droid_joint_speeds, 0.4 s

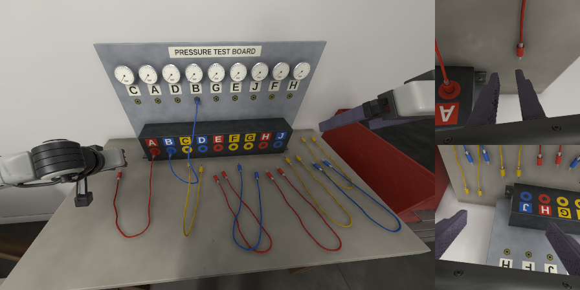R joints 83 89 -52 130 -96 84 -139, 441 -369 274, 64 0 -77, 0 100 0, 128. L joints 91 67 -102 127 -136 76 -93, 511 323 87, 61 20 -77, -31 95 0, 26. Torso joints 360. Base. Head -4 42. Camera 153 -6 486, 74 -5 -67, -7 -100 0

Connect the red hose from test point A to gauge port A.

[0.00, 0.00, 0.00, 0.00, 0.00, 0.01, 0.00, 0.00, -0.03, 0.12, -0.02, 0.02, -0.04, -0.01, 0.04, 0.79, -0.001, 0.000, 0.000, 0.000, 0.00, 0.00]
